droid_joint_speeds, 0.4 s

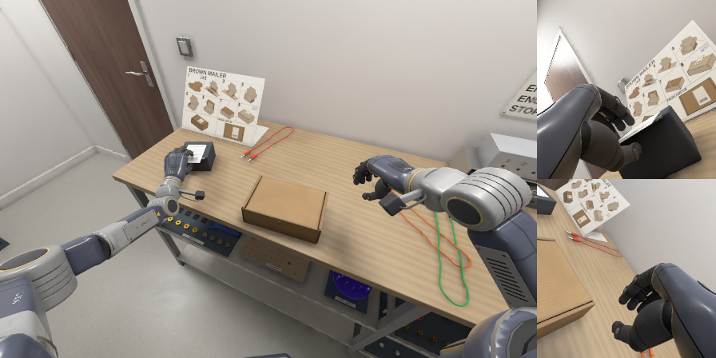R joints 83 59 -64 129 56 -75 20, 449 -268 1097, 34 5 -94, 93 16 34, 24, tips 15 27 124, 21 66 125, 4 66 126, -12 67 122, -28 69 110. L joints 35 62 -102 48 -81 -36 159, 773 236 958, 86 -8 -50, -50 5 -87, 24, tips 15 -27 125, 21 -66 126, 4 -67 125, -13 -67 122, -27 -69 110. Torso joints 608. Base. Head -5 44. Camera 115 -8 1473, 71 -6 -70, -9 -100 0

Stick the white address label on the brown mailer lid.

[0.00, 0.00, 0.00, 0.00, 0.00, 0.00, 0.00, 0.75, 0.000, 0.000, 0.000, 0.000, 0.000, 0.000, 0.000, 0.000, 0.000, 0.000, 0.000, 0.000, 0.000, 0.000, 0.000, 0.00, 0.00, 0.00, 0.00, 0.00, 0.00, 0.00, 0.89, 0.000, -0.018, -0.001, 0.000, 0.026, -0.002, 0.000, 0.018, 0.000, 0.000, 0.020, 0.000, 0.000, 0.019, 0.000, 0.000, 0.000, 0.000, 0.000, 0.00, 0.00]
